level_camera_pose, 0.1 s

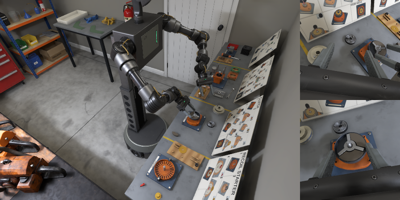R 251 1015 861, 66 62 -42, -53 0 -85, 66. L 374 927 964, 17 57 -80, -98 0 -21, 66. Base. Camera 1100, -4 71 71, 100 6 0
R563754465566562458447500415066 L593732491517557420402500479066 B500500500

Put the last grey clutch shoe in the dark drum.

R563753465
